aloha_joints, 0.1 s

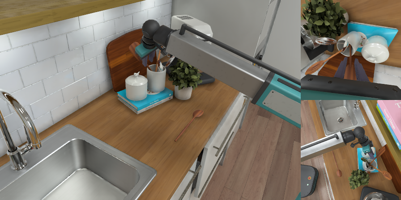R joints -26 104 339 -30 -79 14, 950 293 220, 56 -27 -79, -8 92 -37, 30. Torso joints 619. Camera 7 829 692, 72 -43 -55, -49 -87 3
[-0.454, 1.808, 0.339, -0.519, -1.384, 0.244, 0.23, 0.619]

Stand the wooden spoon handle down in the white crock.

[-0.473, 1.841, 0.331, -0.524, -1.421, 0.243, 0.23, 0.619]
